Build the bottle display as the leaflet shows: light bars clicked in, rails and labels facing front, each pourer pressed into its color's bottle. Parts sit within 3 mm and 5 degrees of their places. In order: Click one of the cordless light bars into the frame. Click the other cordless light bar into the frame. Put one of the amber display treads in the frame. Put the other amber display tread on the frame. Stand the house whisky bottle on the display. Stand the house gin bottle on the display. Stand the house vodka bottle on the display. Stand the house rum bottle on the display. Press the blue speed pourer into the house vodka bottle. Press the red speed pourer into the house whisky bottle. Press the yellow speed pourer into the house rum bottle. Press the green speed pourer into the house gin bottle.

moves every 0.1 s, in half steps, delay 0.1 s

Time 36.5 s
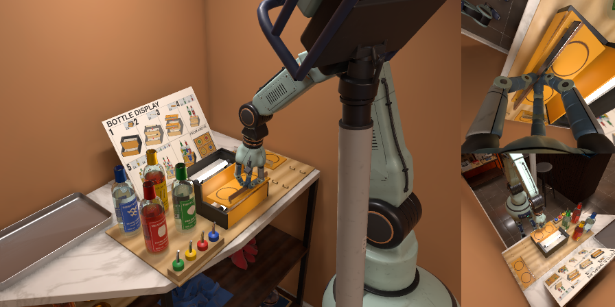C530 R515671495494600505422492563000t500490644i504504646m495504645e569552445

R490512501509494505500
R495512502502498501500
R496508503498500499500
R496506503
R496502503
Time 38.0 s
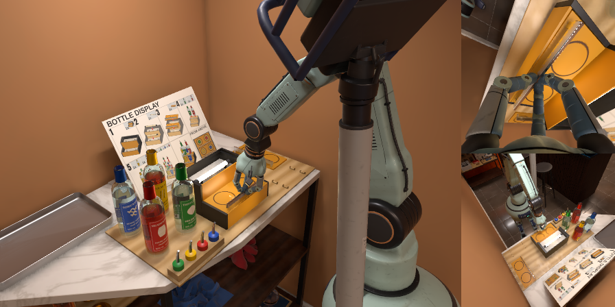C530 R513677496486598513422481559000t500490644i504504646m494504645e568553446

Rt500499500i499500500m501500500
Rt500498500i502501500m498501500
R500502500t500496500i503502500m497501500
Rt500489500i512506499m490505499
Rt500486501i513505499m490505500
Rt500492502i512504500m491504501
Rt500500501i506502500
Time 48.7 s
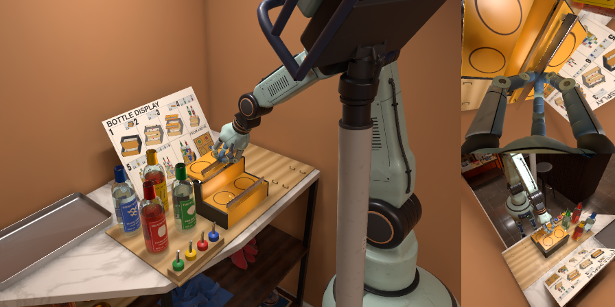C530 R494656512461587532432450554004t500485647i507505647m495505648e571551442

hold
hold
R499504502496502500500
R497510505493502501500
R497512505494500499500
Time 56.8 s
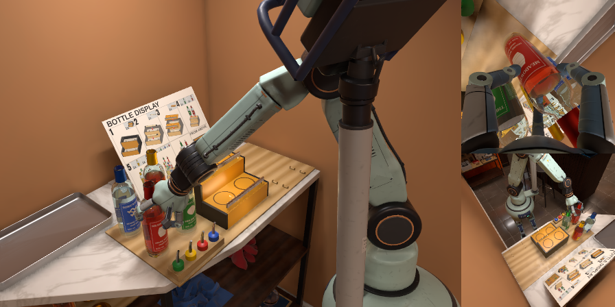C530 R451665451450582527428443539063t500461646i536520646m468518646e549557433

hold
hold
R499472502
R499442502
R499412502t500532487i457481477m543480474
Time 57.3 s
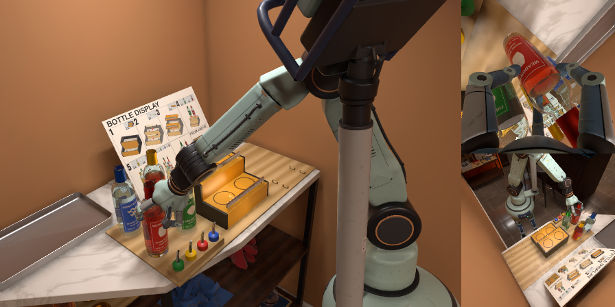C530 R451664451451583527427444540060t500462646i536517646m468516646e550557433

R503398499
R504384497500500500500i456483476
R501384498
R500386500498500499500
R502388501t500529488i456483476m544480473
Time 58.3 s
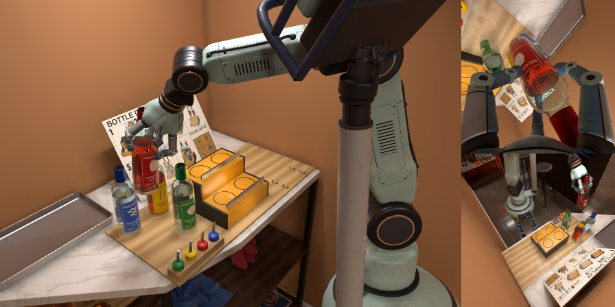C530 R451609452452584526427445540059t500464645i535517646m468517646e569550432

R543444570
R551472584499502497500t500527489i454484475m544481474
R555494590499502497500
R555508590499500497500
R554514588499500497500
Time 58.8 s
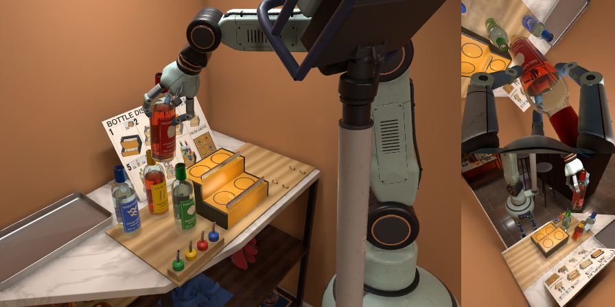C530 R461597471454586525425448541059t500464645i535518646m467517646e575548433

R553520585500500496500t500526490i454484475m544481473
R551528584
R550536583501502498500
R549540580499502497500
R548548578t500525491i453485474m544482474
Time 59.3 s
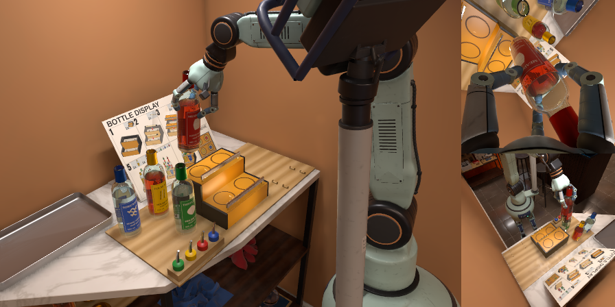C530 R475605495456587523424451542059t500464645i535518646m467517646e578548434

R547554575502500497500
R546556574
R544554573499502497500
R545554571499502497500
R541550566
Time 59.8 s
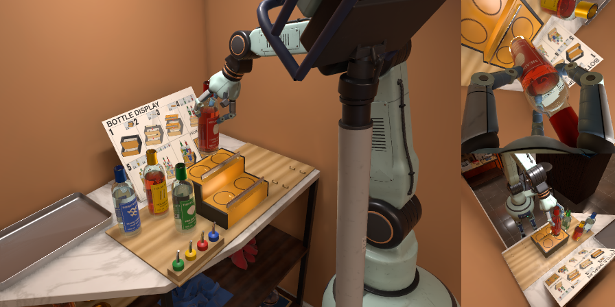C530 R487620516458588522423453543059t500465645i535519646m467517646e574550440

R533540551501500498500t500523491i453485474
R524526534
R513510517
hold
Rt500523492m545483473
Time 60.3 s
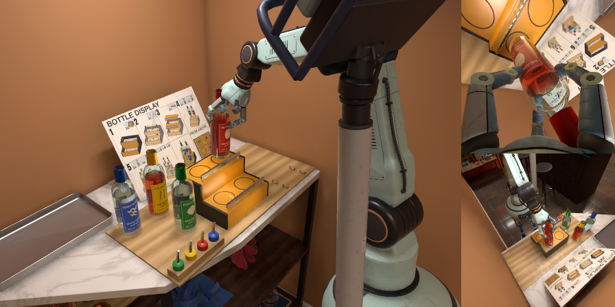C530 R495631528459589522422454543059t500465645i535519646m467517646e572552447

R501496498
R501498498500502500500
R502500501497506498500t500522493i453486474
R501504503492508498500
R501510503
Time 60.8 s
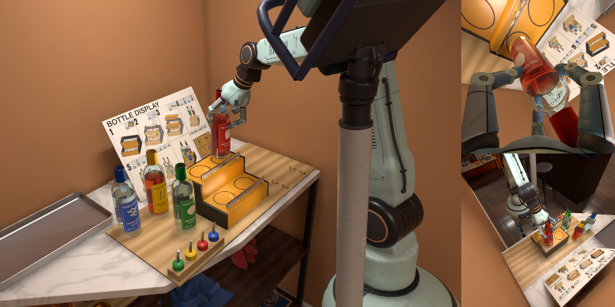C530 R495631529461589522423455545059t500465645i535519646m467517646e571552447

R499512502
R501508498
R501506498
Rt500520493i453486474m546484473
hold
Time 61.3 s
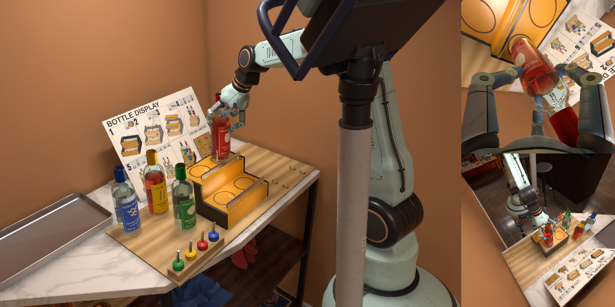C530 R494635529462590520423457547059t500465645i534519646m467517646e570553449

hold
R501504498t500510497i473490490m525489490
Rt500500501i499500500m500499500
Rt500498500i502501500m498501500
Rt500496500i503502500m497501500
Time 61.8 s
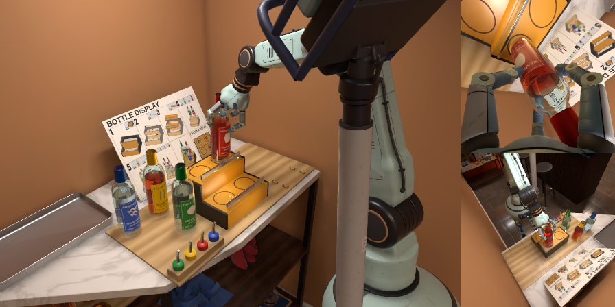C530 R494635529461590521423456547061t500465645i535520646m466518646e570553449

Rt500488500i508504500m492505500
Rt500486501i510506500m490507500
Ri507504500m493506500
Ri502501500m497503500
hold
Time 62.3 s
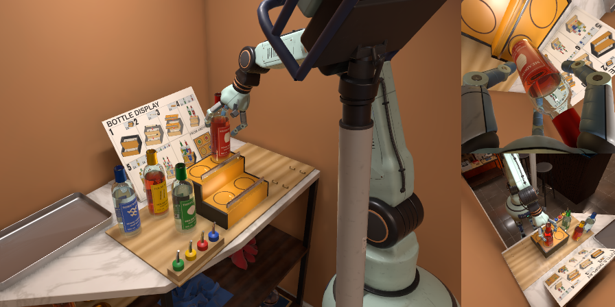C530 R495635529461590520423456547086t500451646i545526647m456525647e570553449

hold
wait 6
R506474497t500499500i501500500
R513444489
R526426471503502504500
R534420452507504508500
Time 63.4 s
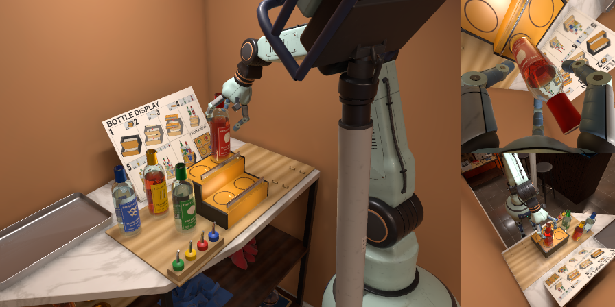C530 R496627527461590521424456547087t500449646i545525647m455526647e572552446

R542434430513506514500
R543458412515508518500
R525484399512508516500
R498504398509508512500
R464524409504506505500
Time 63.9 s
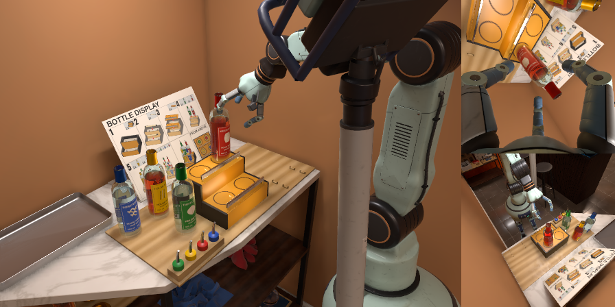C530 R505615506451581534434441546087t500448646i545525647m455526647e591546422

R439538420497504501500
R428546427497504498500
R427548429497504498500
R428546427496504500500
R428546427496504500500
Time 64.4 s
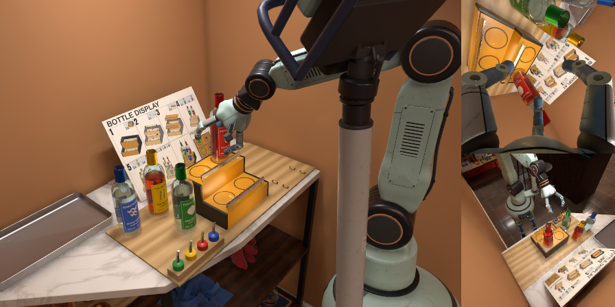C530 R489626484453580537436441549087t500448646i545525647m455526647e595546425

R429548430497504498500
R434548438497504498500
R452548459
R473546483
R490528497
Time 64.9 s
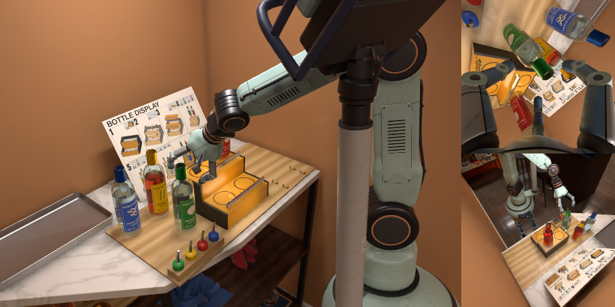C530 R473639469456582537437442552087t500448646i545525647m455526647e580548432

R498510499
hold
hold
R496522507
R492548514500498500500
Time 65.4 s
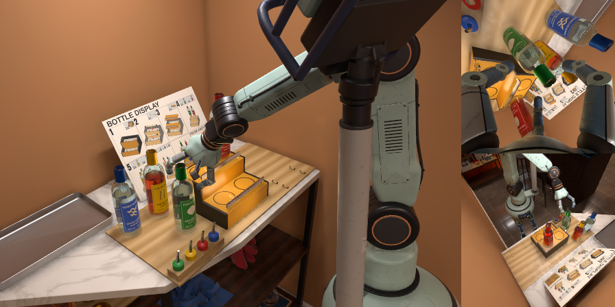C530 R472641468455582537437442552087t500448646i545525647m455526647e577548432

R488568516
R488574514
R488568509
R491556508
R493544508
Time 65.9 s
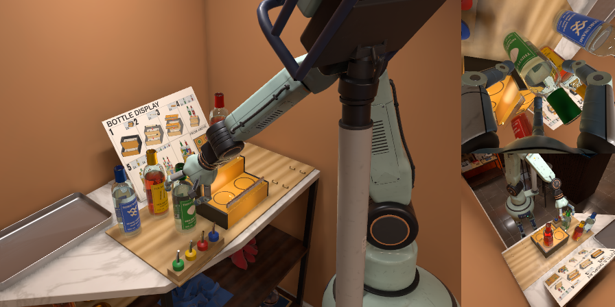C530 R469659472455582536436442552087t500448646i545525647m455526647e565551436

R495532504
R497518501
hold
hold
hold
Rt500505500i495498500m504498500
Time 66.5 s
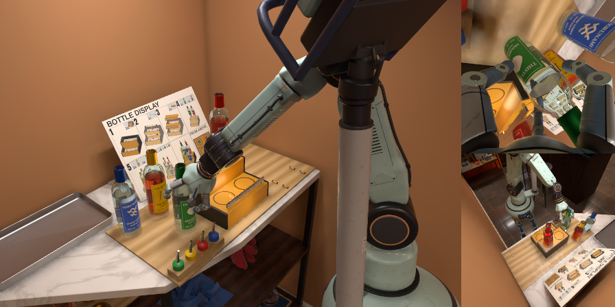C530 R469665473455582536437442551087t500448646i545525647m455526647e560553437

hold
Rt500505500m504498500
Rt500505500i496498500m504498500
Rt500505500i496497500m504497500
Rt500505500i496497500m504497500
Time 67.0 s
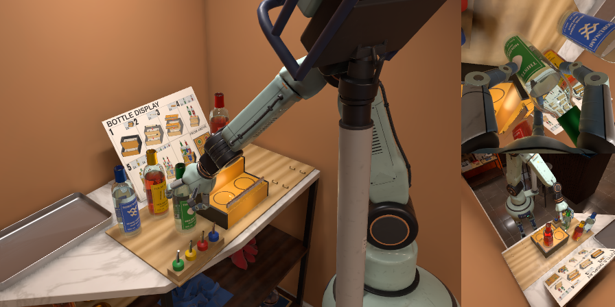C530 R469665473455582536437442551076t500455647i540523647m460523647e560553437

Rt500505500i496497500m504497500
Rt500505500i499500500m505498500
Rt500500501m505498500
Rt500499500m505498500
Rt500502500i498499500m501499500
Rt500516496i481489495m517490495
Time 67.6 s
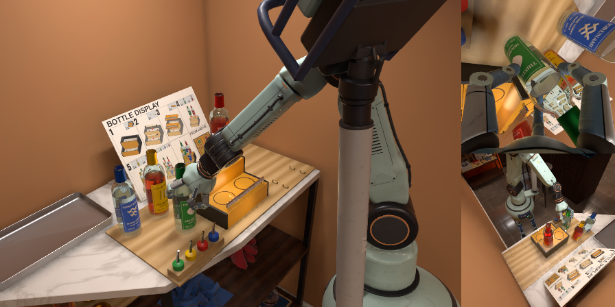C530 R469665473455582536437442551067t500459647i538522647m466519647e560553437

Rt500530489i465480485m532481484
Rt500537483i456474475m542476474
Rt500535484
R499498502500500500500
Rt500533486i457475476
hold
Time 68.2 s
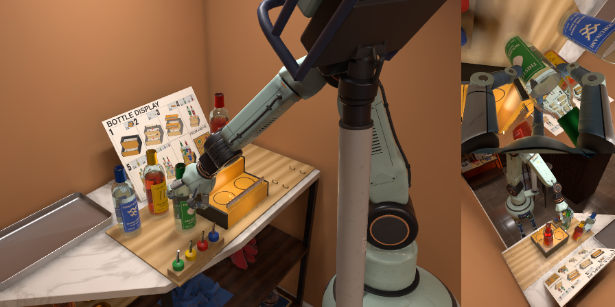C530 R469665473456582536436443552061t500464645i536521646m468518646e560553437

hold
hold
R500470500
R501438503
R501406503500500500500i457478476m542480475
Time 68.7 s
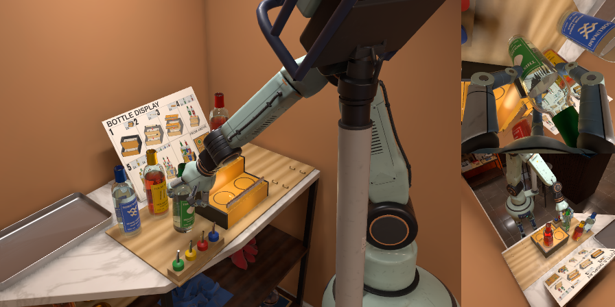C530 R469662473456582536436443552058t500466645i536518646m468515646e561553437

R504386500
R504380505498500499500t500530487i456479476m543481474
R506384517498500499500
R512396539497500496500
R518408561496500495500
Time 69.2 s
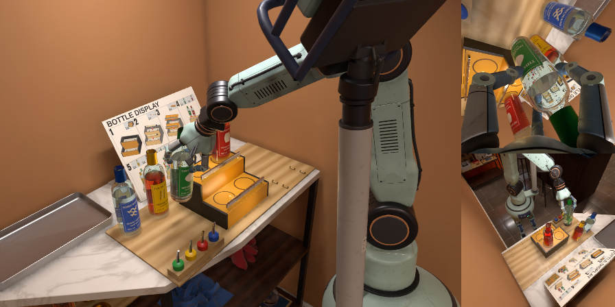C530 R470633476458584534435446553058t500466645i536518646m468516646e575549434

R523434582494500494500i456480475m544482474
R528460596495500493500
R528502596497500494500
R526532588498500495500
R521538569
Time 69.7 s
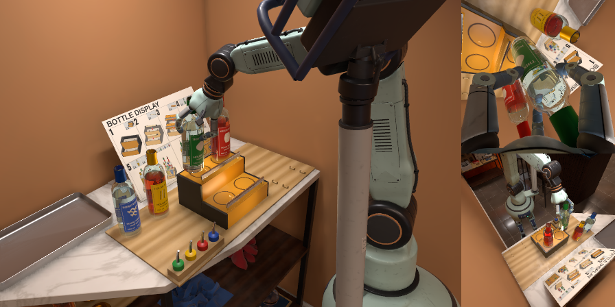C530 R476625499463588529431453556057t500467645i536519646m468517646e574549436

R516530546501500498500t500528488i455480475
R509514521
hold
hold
Ri454481474m545482473
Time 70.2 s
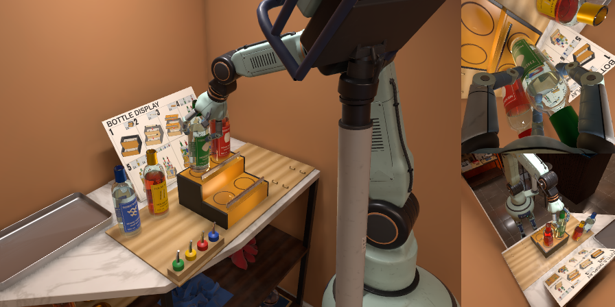C530 R478631507465589528430455556057t500467645i536519646m468516646e570551441

hold
R502498501
R502500505496502500500t500527489i455481476m545483474
R502502505
R501508503498502499500
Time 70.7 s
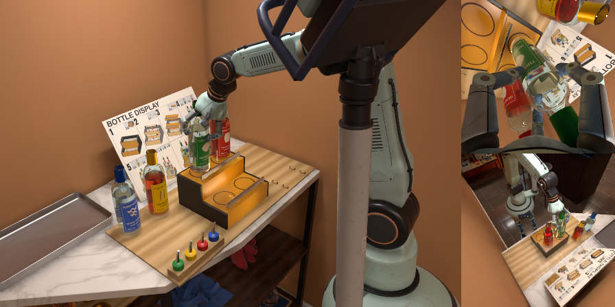C530 R478632508465590527431456557057t500467645i536519646m468517646e569551441

R501510498
R501508498
R501502498
hold
hold
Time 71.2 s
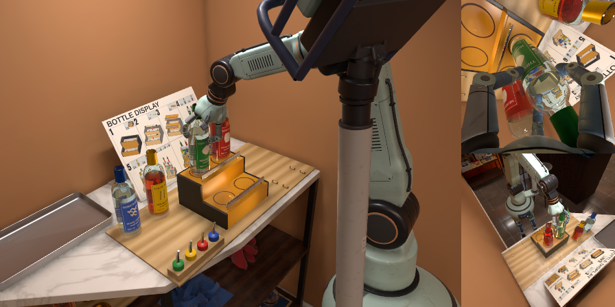C530 R478634508466590527431456558057t500467645i536519646m468517646e568552442

R500502500t500513496i475489492m525489491
Rt500499500i499500500m501500500
Rt500498500i502501500m498501500
Rt500496500i503501500m497501500
Rt500488501i508504500m492505500
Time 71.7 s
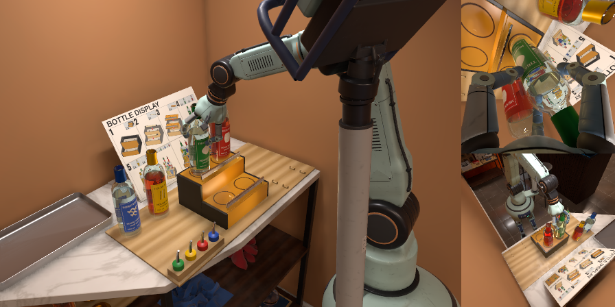C530 R478634508466590527431456557063t500465645i538521647m465519647e568552442

Rt500485501i511507499m489507499
Rt500488501i506505500
Ri501502500m496504500
Rm500501500
Rt500499500i498499500
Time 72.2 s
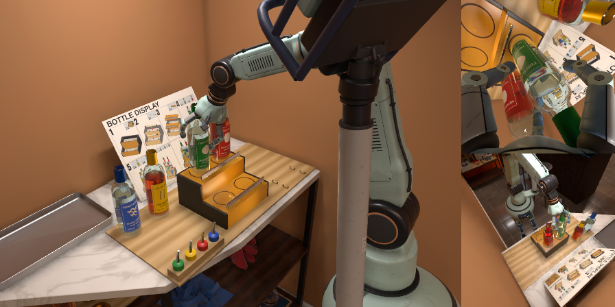C530 R478635508466590527431456557087t500450646i546526647m455526646e568552442

hold
hold
R505474496t500498500i501500500m499500500
R510448490
R518430476503500504500
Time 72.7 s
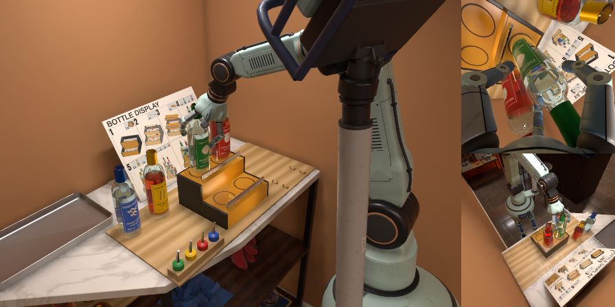C530 R479631508466590527431456557087t500449646i545526647m455525646e569551441

R525424459505500507500
R531434437511500513500
R529456420514500520500
R504482415513500519500
R470506423509500512500
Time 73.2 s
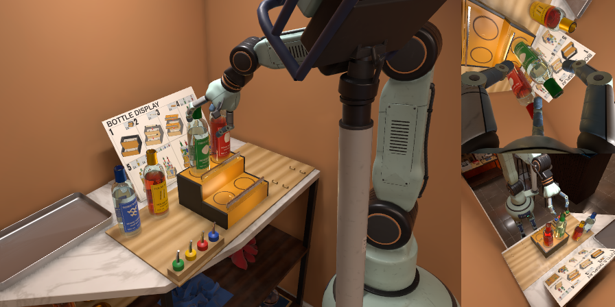C530 R485615493455582535437443553088t500448646i545526647m455525646e587547429

R436528443
R416538462
R409544470498500499500
R409544470498500499500
R410542468498500499500
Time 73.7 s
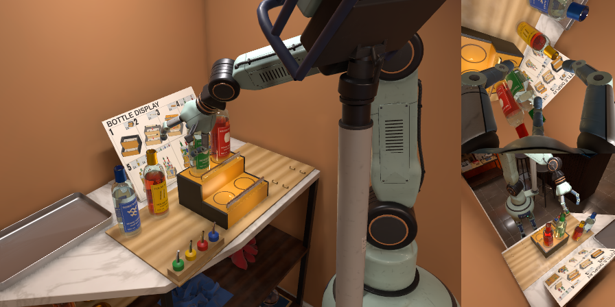C530 R466623479454580538439440551088t500448646i545526647m455525646e579548432

R410542468498500499500
R412542469498500499500
R411542471498500499500
R415540471
R422538472498500499500
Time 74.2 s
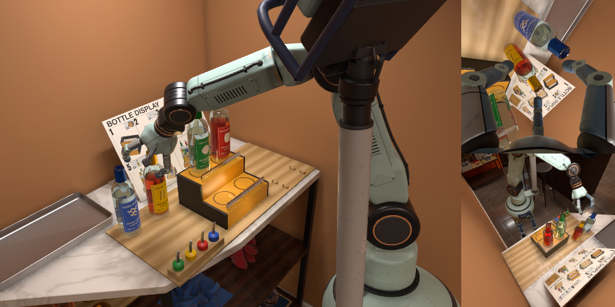C530 R442635470456582537438442553088t500448646i545526647m455525646e555555435

R437530478
R456520484
R479510493
hold
hold
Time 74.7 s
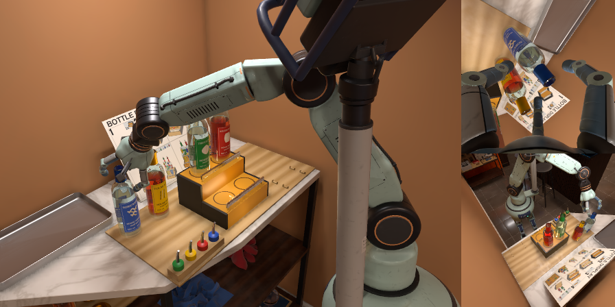C530 R430641466456582537437443553088t500448646i545526647m455525646e541562435

hold
hold
R495524509500498500500
R493550517500496500500
R489570519501496498500
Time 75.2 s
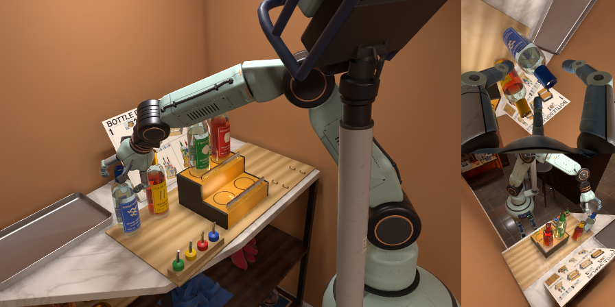C530 R430644467456582537437443552088t500448646i545526647m455525646e541563435

R488576514
R487570511500498500500
R491560508
R493546508
R495534504
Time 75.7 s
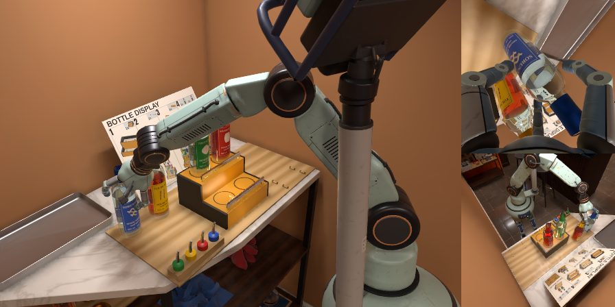C530 R427662470456582536436443551088t500448646i545526647m455525646e533569438

R497518501
hold
hold
hold
Rt500505500i495498500m505498500
hold
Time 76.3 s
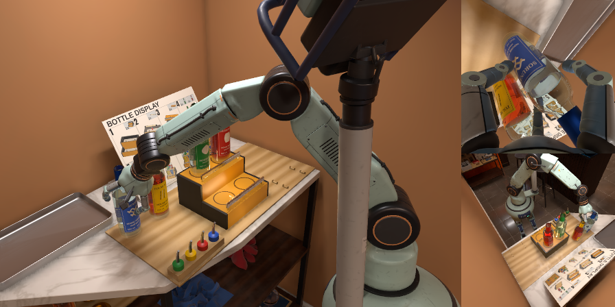C530 R426666470455582536436443551088t500448646i545526647m455525646e531571438

Rt500505500m505498500
Rt500505500i496498500m504497500
Rt500505500i496497500m504497500
Rt500505500i496497500m504497500
Rt500505500i496497500m504498500
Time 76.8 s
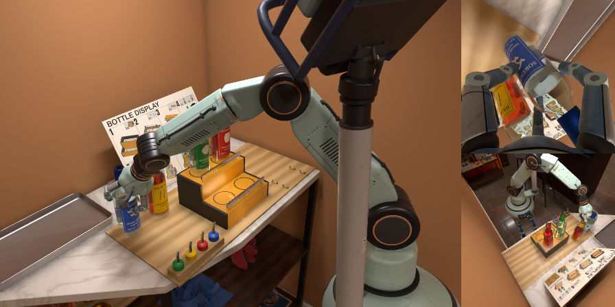C530 R426666470455582536436443551073t500456646i539522647m462522646e531571438

Rt500504500i500501500m504498500
Rt500499500i500501500m504498500
Rt500499500m504498500
Rm504498500
Ri500499500m501500500
Rt500514497i482490496m516491495
Rt500528492i466480487m532482485
Rt500536485i456475476m542476474
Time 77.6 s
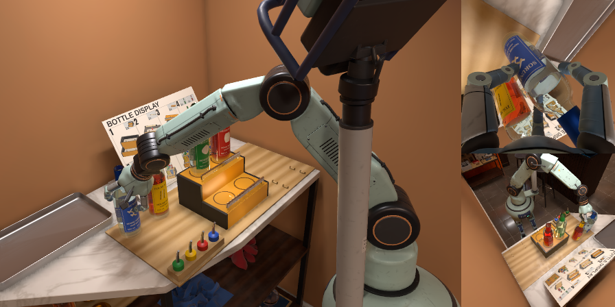C530 R426666470455582536436443551066t500459646i538522647m468518646e531571438

Rt500534486
Ri457476476
hold
hold
hold
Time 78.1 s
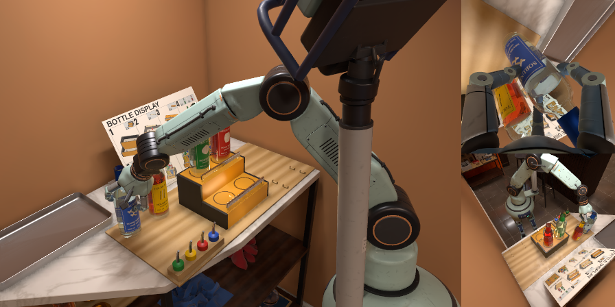C530 R426666470456582535435443551061t500462645i537521646m469517646e530571438

R499498502
hold
hold
R499470502
R499440502
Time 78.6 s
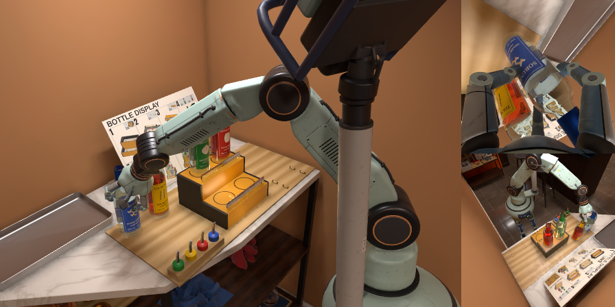C530 R426666470456583535435444551061t500462645i537521646m469517646e530571438

R500410500i457480477m542481474
R505390498500500500500
R504380497t500529488i456480477m543482474
R503382499
R503384499500500500500
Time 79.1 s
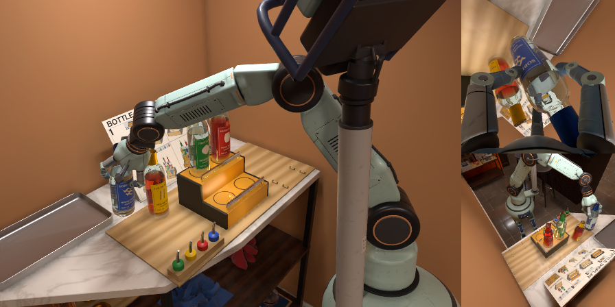C530 R426643471456583535435444551058t500465645i536519646m469515646e537565437

R509388500498500499500i456481476m543482473
R532398500
R558416498498500499500
R584448497
R601486495499500497500t500528489i455481476m544483473
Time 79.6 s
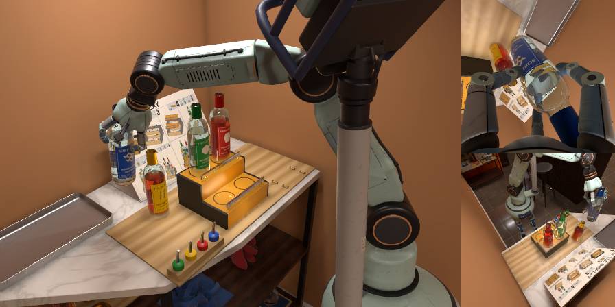C530 R432616471457584534434445552058t500465645i536519646m469515646e547559436

R609510495497502496500
R609516495
R608520496497500496500
R608520496
R608520496497500496500
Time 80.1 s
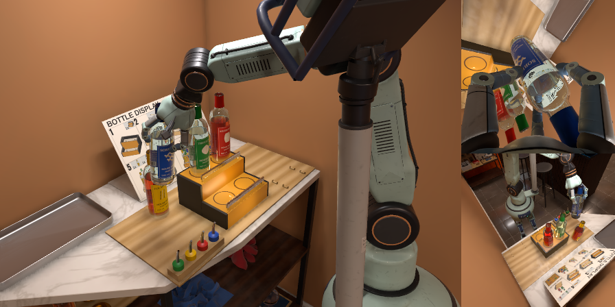C530 R461618470459585533434447553058t500465645i536519646m469516646e572549433

R608520499497500496500t500526489i454481475m544484473
R604524511497500496500
R601526525497502496500
R594528541498502495500t500526490i455482476
R583528556
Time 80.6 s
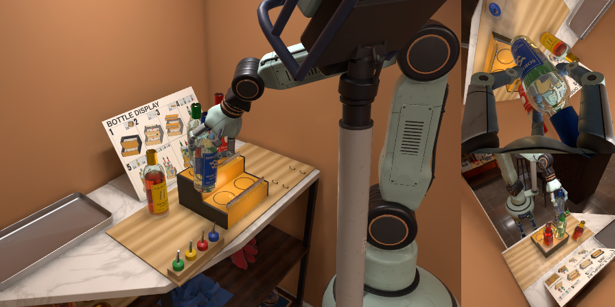C530 R489625473461587531432450554058t500465645i536519646m469516646e595547427

R570530572497500496500
R559530583
R549530592500502496500
R543530595t500525491i454482476m544485474
R541530594500500496500
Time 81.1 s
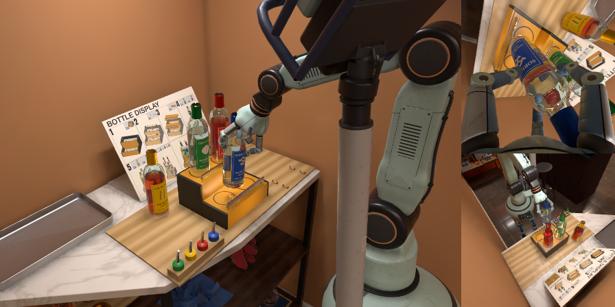C530 R507634493463589528431453556058t500465645i536519646m469516646e593546423

R536532587
R524536559
R513538530
R505522507t500523491i455483476
R502504501
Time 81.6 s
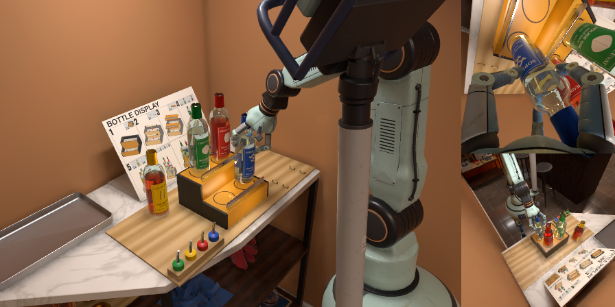C530 R515645512464589528430455556058t500466645i536520646m469516646e583547431

hold
Rt500523492i454483476m545486474
hold
R499498502498500499500
R498500503497500498500
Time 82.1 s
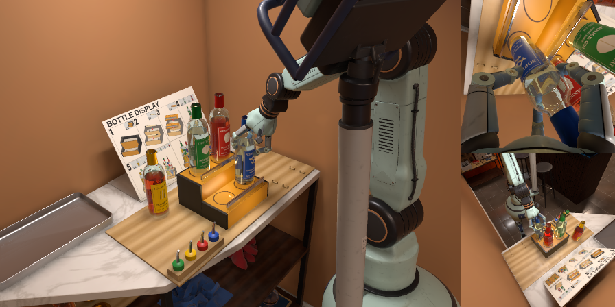C530 R515646512465589528430455556058t500465645i536520646m469516646e583547432

R498506503497500498500
R500512500
R501510498
R501506498t500522492i454484476m545486473
hold
